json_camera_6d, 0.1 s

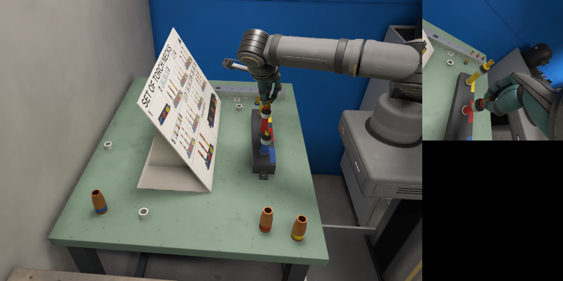R 151 -110 867, 1 76 65, 64 -50 58, 5, tips 14 30 104, 20 46 105, 5 50 105. Base. Camera 627, 0 -77 -64
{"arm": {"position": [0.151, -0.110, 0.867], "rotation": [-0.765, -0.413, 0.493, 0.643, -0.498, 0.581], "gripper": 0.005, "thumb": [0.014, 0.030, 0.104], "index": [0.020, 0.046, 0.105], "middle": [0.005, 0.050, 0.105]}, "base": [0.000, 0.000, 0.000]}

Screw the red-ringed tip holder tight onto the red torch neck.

{"arm": {"position": [0.152, -0.109, 0.867], "rotation": [-0.827, -0.357, 0.434, 0.562, -0.534, 0.632], "gripper": 0.000, "thumb": [0.015, 0.039, 0.101], "index": [0.019, 0.042, 0.104], "middle": [0.005, 0.044, 0.102]}, "base": [0.000, 0.000, 0.000]}
